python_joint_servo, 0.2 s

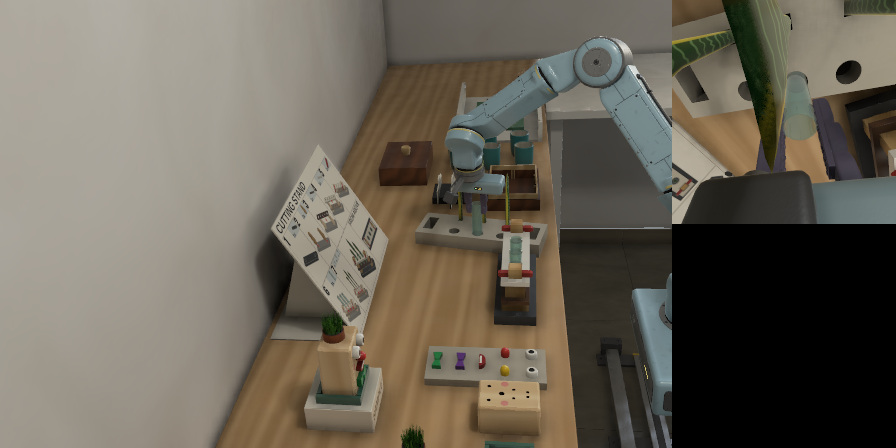R joints 48 37 32 97 -51 63 85, 528 -262 104, -3 -14 -99, -98 22 -1, 23. Torso joints 495. Camera 439 1421 959, 22 -86 -46, -98 -19 -11
arm.servo_j([0.830, 0.645, 0.550, 1.689, -0.885, 1.101, 1.483])
arm.gripper.move(0.023)
torso.move(0.495)

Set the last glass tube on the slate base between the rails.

arm.servo_j([0.833, 0.623, 0.555, 1.672, -0.873, 1.139, 1.448])
arm.gripper.move(0.013)
